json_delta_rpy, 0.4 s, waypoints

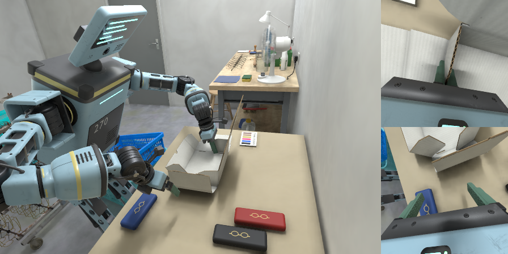R 445 -239 911, 12 50 -86, 98 -18 3, 106. L 554 140 837, 27 0 -96, 0 -100 0, 3. Base. Camera 756 -800 1452, -28 85 -45, 96 28 -8

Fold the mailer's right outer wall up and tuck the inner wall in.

{"right": {"position": {"x": -0.8, "y": -4.4, "z": -12.0}, "rotation": {"roll": 1.6, "pitch": -0.4, "yaw": 5.3}}, "left": {"position": {"x": -2.9, "y": 3.1, "z": -22.0}, "rotation": {"roll": 0.0, "pitch": 1.5, "yaw": -0.1}, "grip": 0.00}, "base": {"forward": 0.0, "left": 0.3, "turn_left": 0.0}}
